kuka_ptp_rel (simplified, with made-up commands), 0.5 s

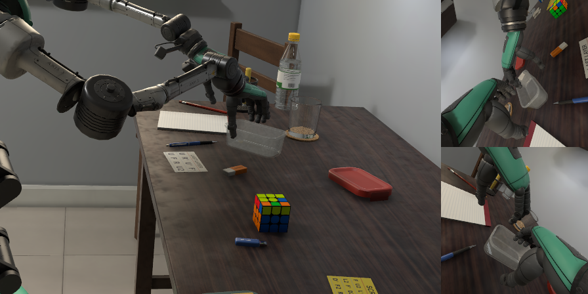R joints 66 41 -49 84 61 -51 -4, 686 -167 823, 21 7 -98, 81 54 21, 78, tips 15 0 124, 21 93 125, 4 93 125, -13 94 122, -27 91 108. L joints 101 20 -97 74 72 -30 2, 683 -60 855, 37 -5 -93, -48 84 -24, 72, tips 15 -3 125, 21 -90 125, 4 -91 125, -12 -91 122, -27 -92 108. Torso joints 166. Camera -54 -1638 1343, 40 85 -33, 92 -39 9

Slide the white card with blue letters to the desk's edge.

R: PTP_REL {A1 -3.89, A2 6.67, A3 1.27, A4 16.77, A5 -12.51, A6 -12.32, A7 27.48}
R: GRIP(77.9)
L: GRIP(72.4)
